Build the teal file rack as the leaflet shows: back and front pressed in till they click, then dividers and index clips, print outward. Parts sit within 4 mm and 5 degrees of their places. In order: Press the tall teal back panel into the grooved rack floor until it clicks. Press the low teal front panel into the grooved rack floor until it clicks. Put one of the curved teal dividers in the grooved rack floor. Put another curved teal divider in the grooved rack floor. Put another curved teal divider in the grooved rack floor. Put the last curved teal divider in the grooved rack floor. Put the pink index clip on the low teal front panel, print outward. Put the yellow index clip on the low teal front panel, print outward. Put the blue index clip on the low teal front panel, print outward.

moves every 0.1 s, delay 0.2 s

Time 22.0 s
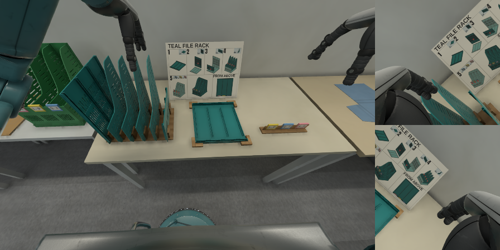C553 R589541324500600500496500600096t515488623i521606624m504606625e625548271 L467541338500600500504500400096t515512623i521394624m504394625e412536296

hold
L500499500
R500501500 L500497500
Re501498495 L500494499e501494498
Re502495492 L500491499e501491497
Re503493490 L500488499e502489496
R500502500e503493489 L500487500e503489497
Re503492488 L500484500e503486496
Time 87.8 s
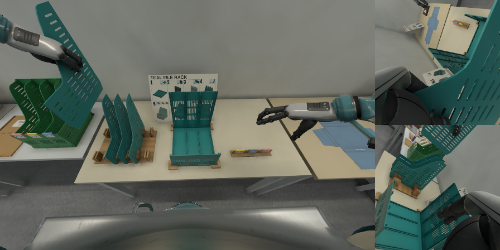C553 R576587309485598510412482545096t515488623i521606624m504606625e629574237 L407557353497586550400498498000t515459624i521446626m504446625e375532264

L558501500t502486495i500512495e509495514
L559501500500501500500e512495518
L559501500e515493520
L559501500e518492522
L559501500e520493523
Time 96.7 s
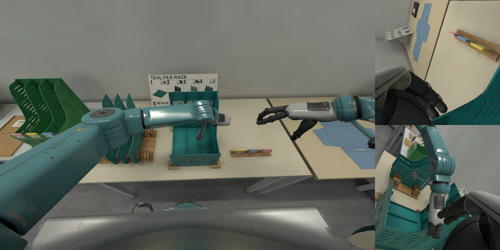C553 R576587309485598510412482545096t515488623i521606624m504606625e629574237 L538622343497585552400498497018t515470625i521437626m504437625e449569298

L463477481e458490502
L451489490e451495497
L445497496e447496492
L444501497499500500500e446496488
L444501497e447494484
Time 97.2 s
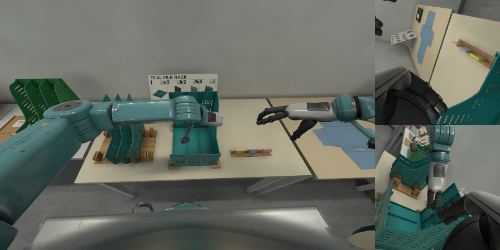C553 R576587309485598510412482545096t515488623i521606624m504606625e628574236 L521610333497586552400499497018t515470625i521437626m504437625e430564299

L443501497e448492480
L443501498e450489477
L443501498
L444500498
L444500498499499500500
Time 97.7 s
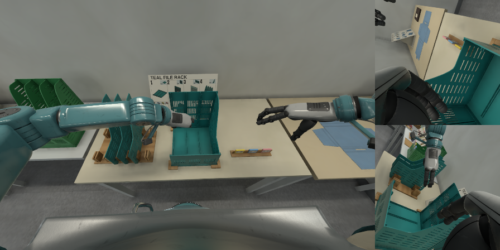C553 R576587309485598510412482545096t515488623i521606624m504606625e628574236 L492610331498586551400499497018t515470625i521437626m504437625e403561290

L444500497
L444500497
L445500498
L444500498
L444500498
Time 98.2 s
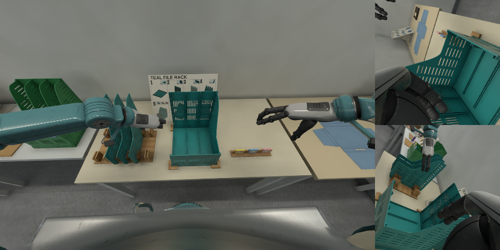C553 R576587309485598510412482545096t515488623i521606624m504606625e628574236 L466610330498586551400499496018t515470625i521437626m504437625e381554273

L444500498
L444501498
L444500498
L444500498499500500500
L444500498
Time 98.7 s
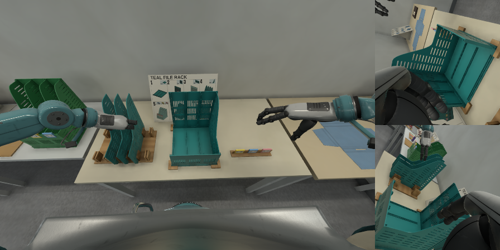C553 R576587309485598510412482545096t515488623i521606624m504606625e628574236 L437609329498586551400499496018t515470625i521437626m504437625e370547253

L448503501
L455508508
L468511514500500500500
L485512517
L496509513
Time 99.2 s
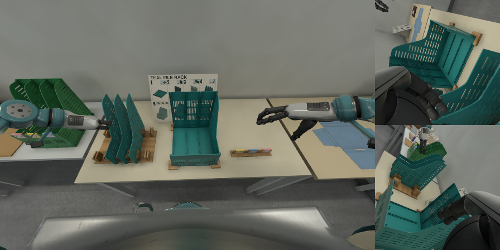C553 R576587309485598510412482545096t515488623i521606624m504606625e629574237 L407611330498587550400500496018t515470625i521437626m504437625e367545243

L500505506
hold
hold
hold
L501504504e501498505
L500510509
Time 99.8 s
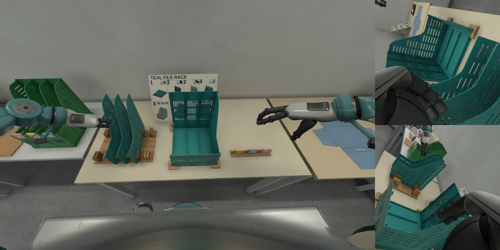C553 R576587309485598510412482545096t515488623i521606624m504606625e629574237 L405614334498587550400500496018t515470625i521437626m504437625e368547247

L500518516
L500526519
L500530522
L499530522
L499527519
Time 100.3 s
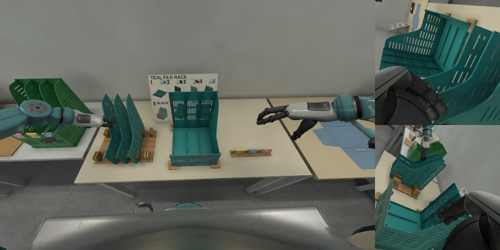C553 R576587309485598510412482545096t515488623i521606624m504606625e629574237 L405621340498587550400500496018t515470625i521437626m504437625e371550254

L499522516
L500516511
L500511507t500496500i500503500m500502500
L500506503t500494500i500506500m500504500
L499503502m500504500
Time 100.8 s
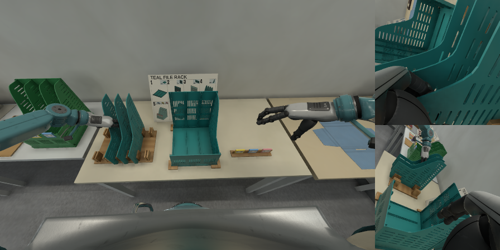C553 R576587309485598510412482545096t515488623i521606624m504606625e629574236 L405634349498587550400500496018t515470625i521437626m504437625e378559264

L500501501t500494500i500506500m500505500
Lt500495500i500506500m500505500
Lt500495500i500506500m500505500
Lt500500499i500505499m500505500
Li500503499m500505500
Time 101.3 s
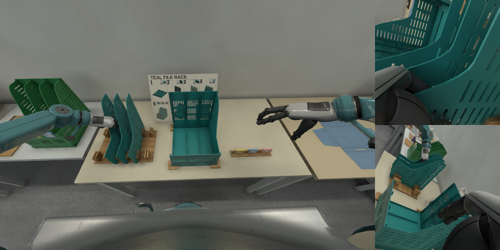C553 R576587309485598510412482545096t515488623i521606624m504606625e629574237 L405636350498587550400500496004t515463625i521444626m504443625e379560265

Lt501493498i499504498m500500499
Lt501486496i499507497m500501498
Lt502480494i499510496m500502498
Lt502480493i499512496m500504498
L500496500i499512495
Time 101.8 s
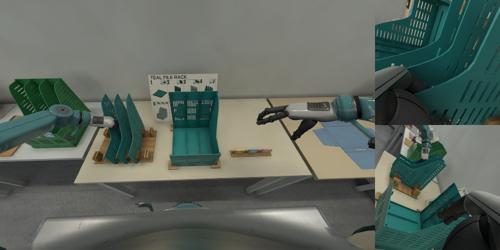C553 R576587309485598510412482545096t515488623i521606624m504606625e629574236 L405636350498587550400500496000t515462624i521448625m504447625e379560265

L500488500t502482493
L500474500i499513495e493484497
L500461500e491479495
L501459500e491479493
L500468500
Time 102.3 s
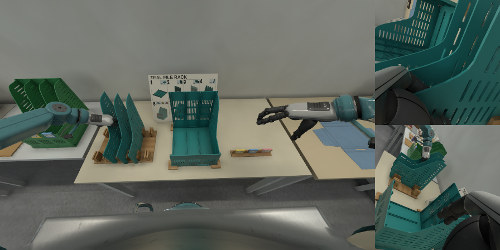C553 R576587309485598510412482545096t515488623i521606624m504606625e629574236 L405631350498587550400500496000t515460625i522447626m504447624e377557264

L500481500
L500491500
hold
hold
hold
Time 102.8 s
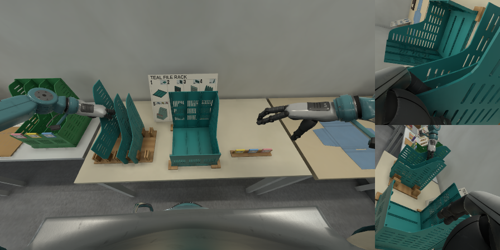C553 R576587309485598510412482545096t515488623i521606624m504606625e629574236 L405617350498586550400500496000t515460625i523448626m504446625e374550262

L500492500
L500482500
L500467500
L501455500500499500500
L500447500
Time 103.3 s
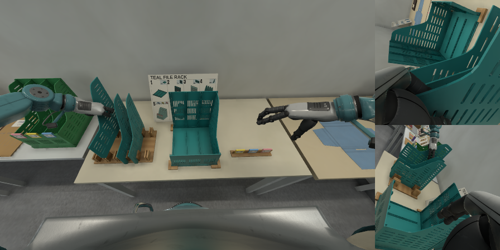C553 R576587309485598510412482545096t515488623i521606624m504606625e629574236 L405612350498587550400500496000t515460625i523448626m504446625e374549261

L500444500500499499500e496480494
L500444500500499499500
L501444501500499500500
L501445501500498500500
L503445500
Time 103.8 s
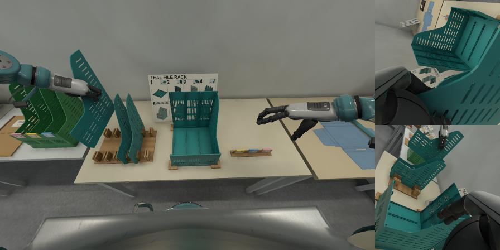C553 R576586309485598510412482545096t515488623i521606624m504606625e629574237 L405587350498586551400501494000t515460625i523448626m504446625e371540258

L514449500
L526456501500499500500e505483510
L541471502e506486512
L550485502500499500500e509490514
L555497501e510494518
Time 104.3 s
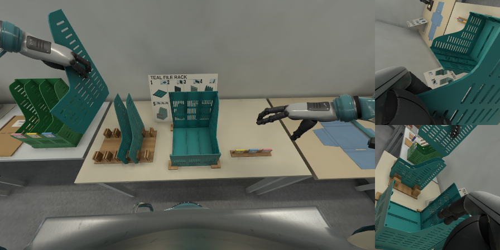C553 R576587309485598510412482545096t515488623i521606624m504606625e629574237 L412559350496586551400501492000t515460625i523448626m504446625e373534260

L556500502500499499500e511493518
L556501501
L556501501i497513494m501505498
L556501502500499500500
L556501502e523488526
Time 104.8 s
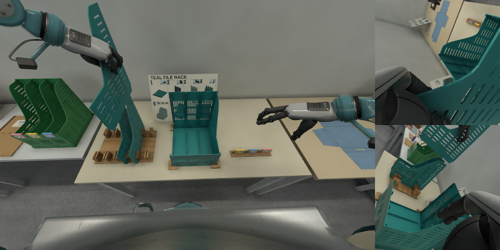C553 R576587309485598510412482545096t515488623i521606624m504606625e629574237 L441558351496586550400501490000t515460625i523448626m504446625e378529269

L557501501e526486526
L556501501
L556501501
L555501502500499499500
L556501502e538491524
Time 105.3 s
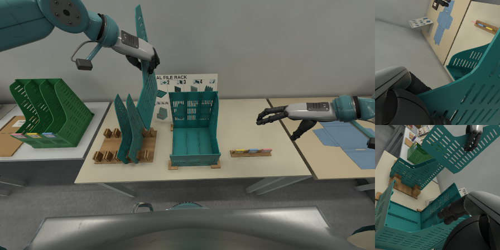C553 R576587309485598510412482545096t515488623i521606624m504606625e628574237 L470559352495586550401500489000t515460625i522448626m504446625e391523283

L556501501e542488522
L556501501
L555500501501499500500
L554501501
L549502502
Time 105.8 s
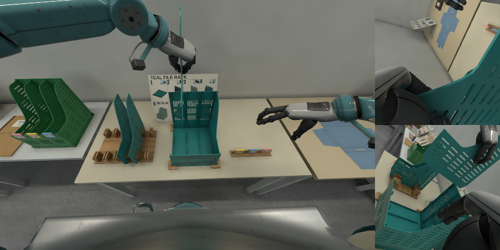C553 R576587309485598510412482545096t515488623i521606624m504606625e629574237 L499559353495587550401501488000t515460625i522448626m504446625e411518295

L536505501
L521507500500500499500
L508505500
hold
hold
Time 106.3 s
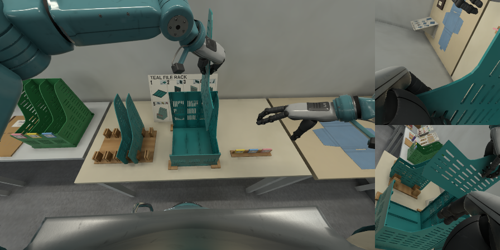C553 R576587309485598510412482545096t515488623i521606624m504606625e628574237 L518561354494586550401501487000t515460625i522448626m504446625e430519301

hold
L500504499e500496499
L501508499500499500500e501500500
L501509499e501503501
L500509499e500503501
L500508500e500503501
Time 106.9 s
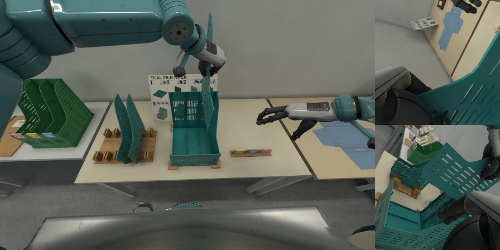C553 R576587309485598510412482545096t515488623i521606624m504606625e629574237 L519563354494586550401501487000t515460625i522448626m504446625e431519301

L499509500
L500511500
L500513500
L500520500
L500527500
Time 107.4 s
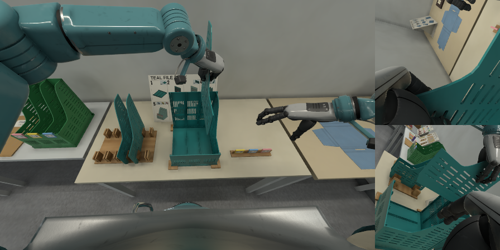C553 R576587309485598510412482545096t515488623i521606624m504606625e628574236 L519569354494586550401501486000t515460625i522448626m504446625e431521302

L500539500
L500547500e503523504
L500551500e502526503
L500550500e502529502
L500543500e503527501
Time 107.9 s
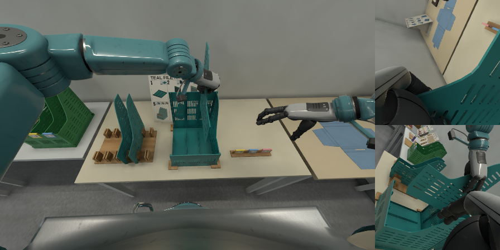C553 R576587309485598510412482545096t515488623i521606624m504606625e629574236 L519585354494586550401501486000t515460625i522448626m504446625e431530303

L500533500e502521500
L500518500e501512500
Le500504500
hold
hold
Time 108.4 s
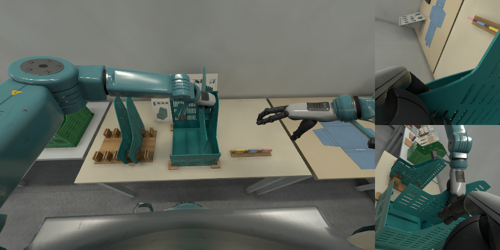C553 R576587309485598510412482545096t515488623i521606624m504606625e629574236 L519604354494586550401501486000t515460625i522448626m504446625e433542304

hold
L500501499
L500503499
L500506499
L500508500
L500510500
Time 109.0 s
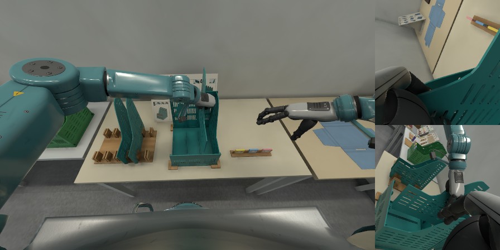C553 R576587309485598510412482545096t515488623i521606624m504606625e629574237 L519605353494586550401501486000t515460625i522448626m504446625e433542304

L500512500
L500508499
hold
hold
L500500500
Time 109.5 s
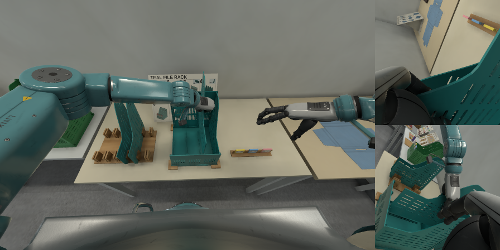C553 R576587309485598510412482545096t515488623i521606624m504606625e629574236 L519610353494586550401501486000t515460625i522448626m504446625e433546304

hold
L501506500
L501517500
L501530500
L501540500
L501543500
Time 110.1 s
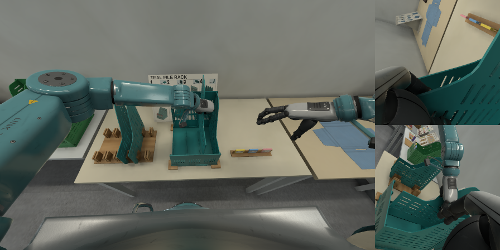C553 R576587309485598510412482545096t515488623i521606624m504606625e629574237 L519615354494586550401501486000t515460625i522449626m504446625e434548304

L501540500e509525494
L501531499e508518495
L501521499
L501512500
L500506500
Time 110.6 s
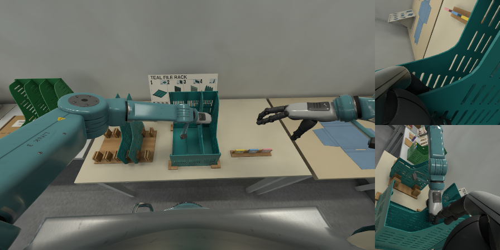C553 R576587309485598510412482545096t515488623i521606624m504606625e629574237 L519634353494586550401501486000t515461625i521449625m504446625e438561301

L500503500
L500501500
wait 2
Lt502490497i499506498m500502499
L500499500t501500500i500501500m500501500
Lt500501500i500499500m500499500
Lt500501500i500499500m500498500
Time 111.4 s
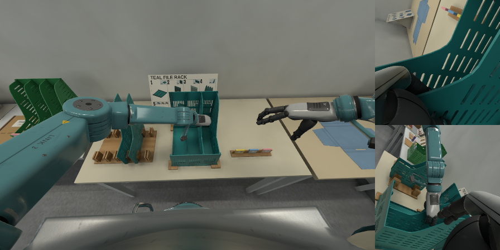C553 R576587309485598510412482545096t515488623i521606624m504606625e629574237 L519637353494586550401501486000t515461625i521449625m504446625e439563300

Lt500501500i500497500m500497500
L500499500t500502500m500497500
Lt500508499i500490499m500492500
Lt500507499
Lt500505499m500495500
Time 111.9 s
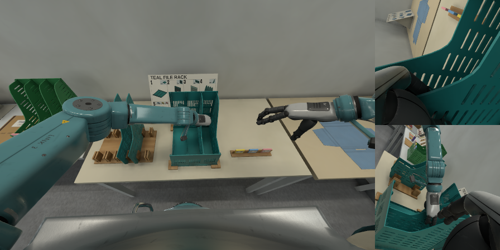C553 R576587309485598510412482545096t515488623i521606624m504606625e629574237 L519637353494586550401501486003t515463625i522446626m504444625e439563300

hold
L500497498
L500490493
L501479485
L501469475
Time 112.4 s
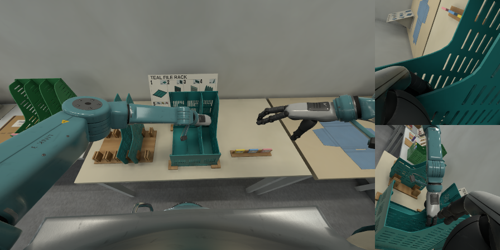C553 R576587309485598510412482545096t515488623i521606624m504606625e629574237 L519636353494586550401501486018t515470624i522437625m504437625e439563301

L501461469
L500456467
L491459469500501500500e479477502
L476467474
L460479482
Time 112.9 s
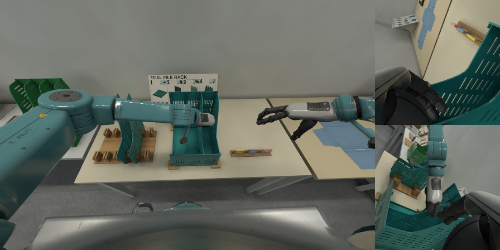C553 R576587309485598510412482545096t515488623i521606624m504606625e629574237 L519619341494586551401502486018t515470624i522437625m504437625e430557301

L448491490499501501500
L443498495499502501500
L442501497e449486476
L442501498499502500500
L442501498
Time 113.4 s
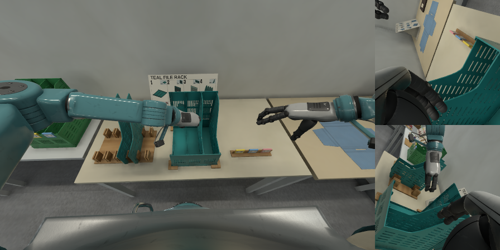C553 R576587309485598510412482545096t515488623i521606624m504606625e629574236 L502609332495586551401501488018t515470624i522437625m504437625e408549296

L442501497499502501500
L443500497
L443500498500501501500
L443500498500501501500
L443500498499502501500e477479466
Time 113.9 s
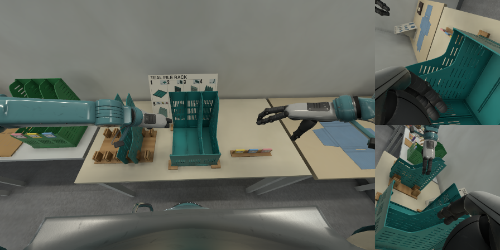C553 R576587309485598510412482545096t515488623i521606624m504606625e629574236 L472610331497586550400501492018t515470624i522437625m504437625e385541279

L444500498e479489464
L445500499e479508459
L444500498500501501500
L446503500500502500500
L452507507500502500500
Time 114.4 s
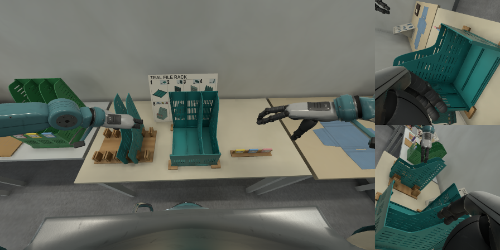C553 R576586309485598510412482545096t515488623i521606624m504606625e628574236 L443609329497586550400500494018t515470624i522437625m504437625e372536259

L465511513
L482512517500501501500
L495510514
L500505508
hold
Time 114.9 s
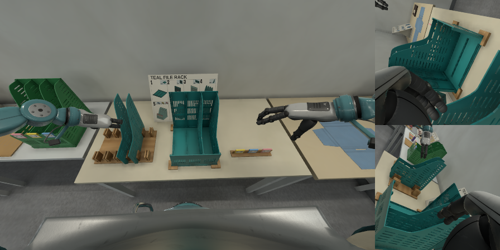C553 R576587309485598510412482545096t515488623i521606624m504606625e629574237 L419612332498587550400501496018t515470624i522437625m504437625e369541252

L500500500
hold
L500501500
L500504503
L500510506
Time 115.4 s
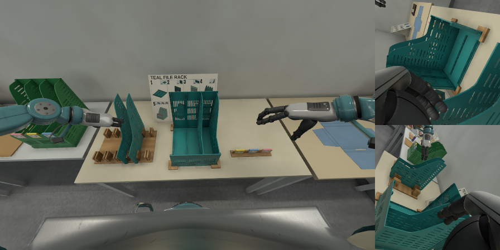C553 R576587309485598510412482545096t515488623i521606624m504606625e629574236 L419614335498586550400500496018t515470624i522437625m504437625e370542254

L499518512
L499525518
L499530521e513515525
L500531522e515517525
L500527520
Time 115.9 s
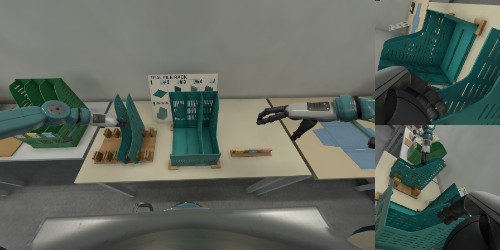C553 R576587309485598510412482545096t515488623i521606624m504606625e629574237 L419623341498587550400500496018t515470624i522437625m504437625e372545259

L500522516
L499516511
L499511507t500499500i500501500m500501500
L499506503t500496500i500504500m500504500
L500503502
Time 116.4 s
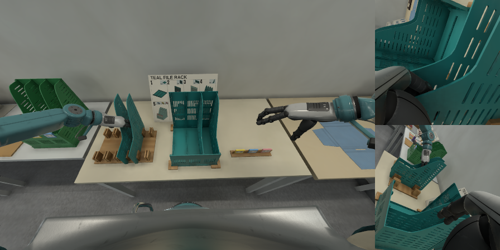C553 R576587309485598510412482545096t515488623i521606624m504606625e628574236 L418635349498587550400500497018t515470624i522437625m504437625e379554269

Lt500496500i500504500m500504500
Lt500497500i500504500m500504500
Lt500497500i500504500m500504500
L500500500t500497500i500504500m500504500
Lt500497500i500504500m500505500
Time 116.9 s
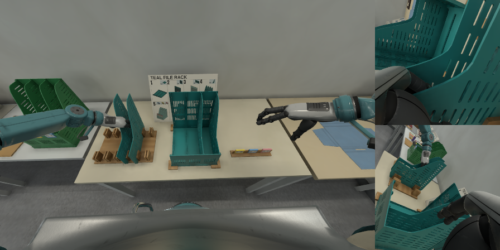C553 R576587309485598510412482545096t515488623i521606624m504606625e628574236 L418636350498586550400500496009t515466624i522441625m504442625e380555270

Lt500497500i500504500m500505500
Lt500496500i500504500m500504500
Lt500498499i499501499m500500499
Lt501492497i499504498m500502498
L500497500t501486494i499508496m500504497
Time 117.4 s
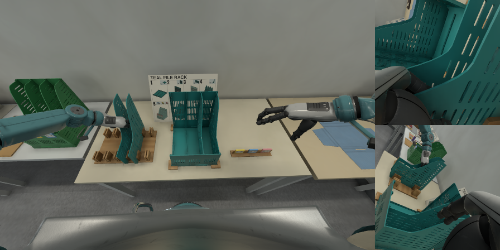C553 R576587309485598510412482545096t515488623i521606624m504606625e628574237 L418636350498586550400500496000t515462625i522447626m504447626e380555270

L500488500t502485494i499509496m500505497
L500476500i499509496m500506497
L500463500t501486495
L500459500
L500466500m501505498
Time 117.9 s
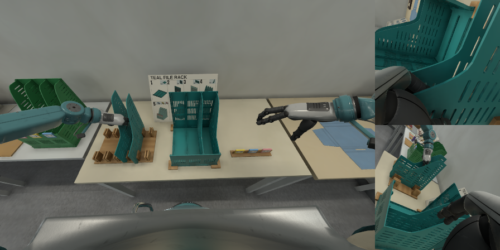C553 R576587309485598510412482545096t515488623i521606624m504606625e629574236 L418630350498586550400500496000t515460623i521447624m504447625e379553269

L500479500
L500491500
hold
hold
L500491500
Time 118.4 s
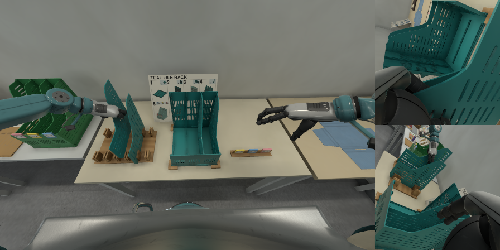C553 R576587309485598510412482545096t515488623i521606624m504606625e628574236 L418618350498586550400500496000t515460623i521447625m504447625e376546266

L500481500e498489499
L500466500e496481495
L500454500
L500446500499501500500
L500444500
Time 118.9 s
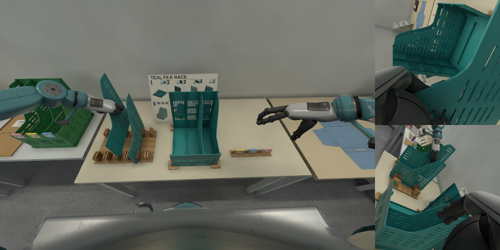C553 R576587309485598510412482545096t515488623i521606624m504606625e629574236 L418607350498586551400500496000t515460623i521447625m504447625e375541265

L500443501e498480495
L501442500500500501500e500479495
L502442500e501480497
L504444500e503482501
L516450501500501500500e506481505
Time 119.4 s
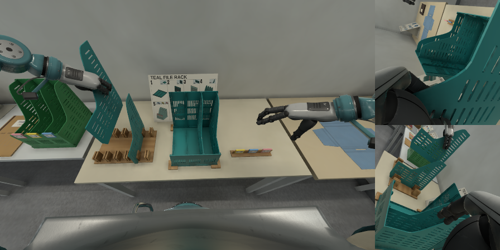C553 R576587309485598510412482545096t515488623i521606624m504606625e629574236 L418578350498587550400499497000t515460623i521447625m504447625e373531261

L530459502
L544474502
L553488502
L557498501e518484521
L557501501500501500500
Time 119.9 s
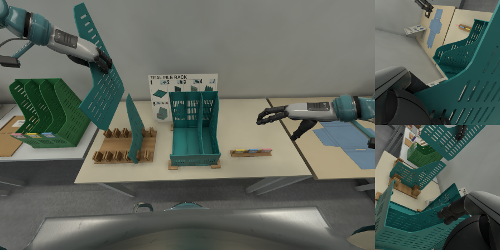C553 R576587309485598510412482545096t515488623i521606624m504606625e628574236 L432558351498587550400499498000t515460623i521447625m504447625e377522265

L557502501
L557502502e528484525
L557502502500500500500
L557501501
L557502501500501500500
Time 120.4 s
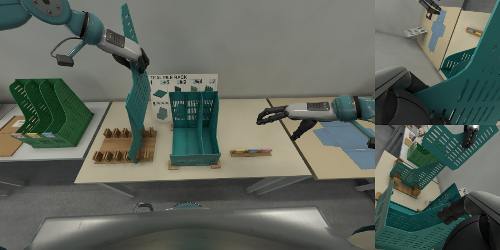C553 R576587309485598510412482545096t515488623i521606624m504606625e629574236 L459558352498587550400498499000t515460623i521447625m504447625e389514277

L556502501e540486521
L555502501e543486519
L551501501e541489516
L537504501
L521507501
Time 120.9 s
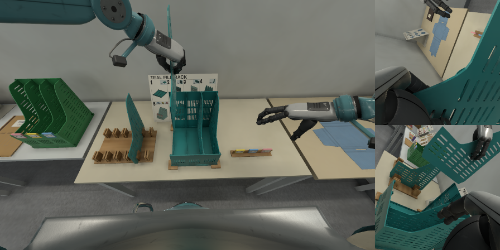C553 R576587309485598510412482545096t515488623i521606624m504606625e629574236 L492559352498587549400498499000t515460623i521447625m504447625e409506289

L508506500
L502502500
hold
hold
L500504499
